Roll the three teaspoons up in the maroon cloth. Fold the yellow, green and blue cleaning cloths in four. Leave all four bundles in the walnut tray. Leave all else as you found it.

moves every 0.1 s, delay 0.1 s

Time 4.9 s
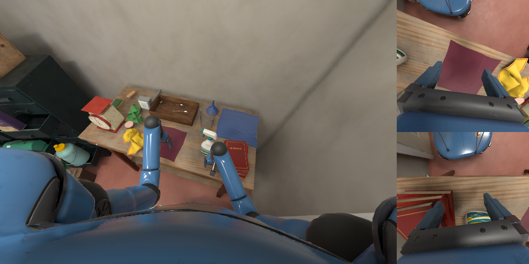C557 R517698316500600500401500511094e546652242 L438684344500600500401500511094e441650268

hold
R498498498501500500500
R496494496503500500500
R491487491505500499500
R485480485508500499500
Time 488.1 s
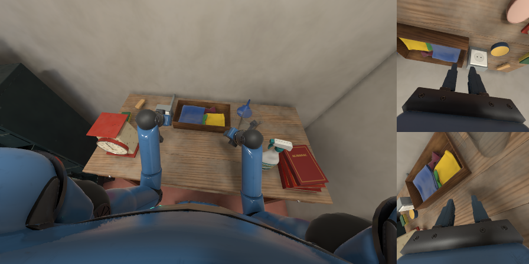C557 R534652343486581557582542461041e548652245 L452637359508577563401500512028e443650268

R499491499503500502540 L499498498501500500540
R499487499504500502540 L499497498501500500540
R499485498504500502540 L499497498501500500540
R498485498504499503530 L500497498501500500540
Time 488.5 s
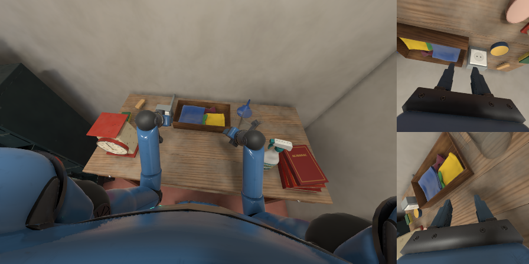C557 R534647342484578561581546463067e548652245 L452636358508576564401500512055e443651267

R498486498505499503500 L500497499501500500528
R499486498505500502500 L499497499501500500500
R499486498504500502500 L499496498501500500500
R499486498504499502500 L499497498501500500500
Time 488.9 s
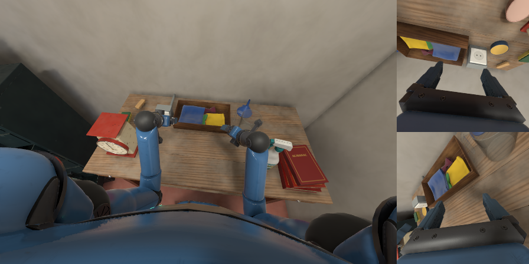C557 R533641341481572566579551467090e548652244 L451635357508575566401500512090e443651266

R499489499503499502500 L500498499501500500500
R499493499502500501500 L500498499
hold
hold
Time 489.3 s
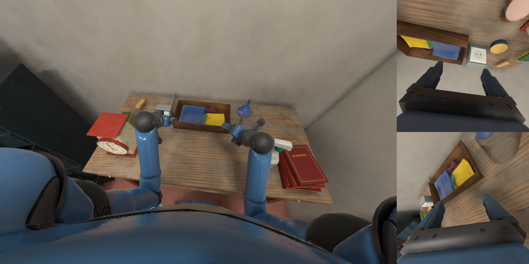C557 R533637341479569569578554469090e548652244 L451634357508574566401500512090e443651266

hold
hold
hold
hold
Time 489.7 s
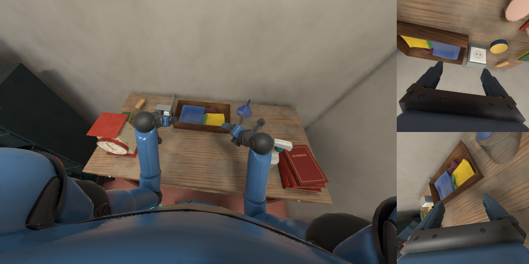C557 R533637341479569569578554470090e548652244 L451634357508574566401500512090e443651266

hold
hold
L500500500
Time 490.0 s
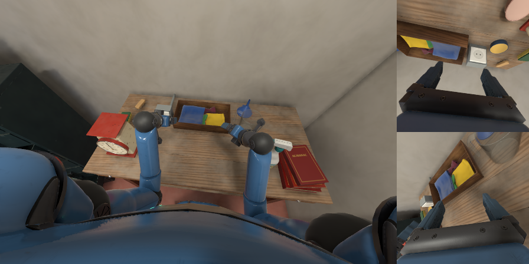C557 R533637341479569569578554470090e548652244 L451634357508574566401500512090e443651266

done
